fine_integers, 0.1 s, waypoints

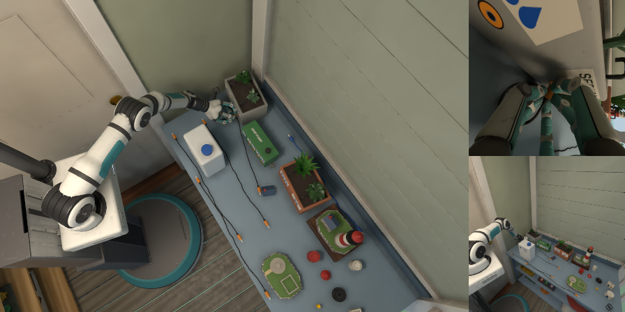R 687 350 42, 74 -30 -60, -18 -95 25, 7, tips 0 -13 146, 21 -6 145, 6 10 146, -7 7 144, -10 -3 144. Base. Camera 529 -333 1474, 7 32 -95, 95 -32 -4
68716,35049,4224,25641,-875,12073,701,0,-1258,14589,2137,-570,14475,643,1000,14623,-675,744,14426,-983,-323,14419,0,0,0

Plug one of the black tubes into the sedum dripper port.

68755,34812,3789,23671,505,11383,978,0,702,13303,-43,110,13085,-1017,-1428,12435,912,-1238,12536,1382,468,12540,-5,38,11
